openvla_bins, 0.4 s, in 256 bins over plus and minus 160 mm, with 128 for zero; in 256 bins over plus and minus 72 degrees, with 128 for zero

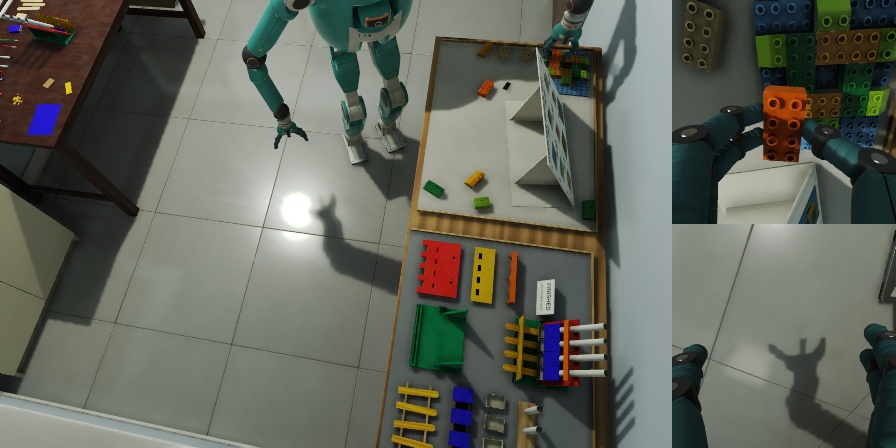R -212 -387 2356, 10 40 91, 95 -31 4, 126, tips 0 -75 146, 12 74 147, -12 74 147. L 769 -583 1743, 10 41 91, 95 24 -22, 25, tips 0 21 145, 12 -21 146, -12 -22 146. Base. Camera 2304, -10 -40 -91

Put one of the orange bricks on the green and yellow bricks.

128 128 128 128 128 128 255 128 128 128 128 128 128 128 128 128 138 132 131 127 124 121 21 128 128 128 128 128 128 128 128 128 128 128 128
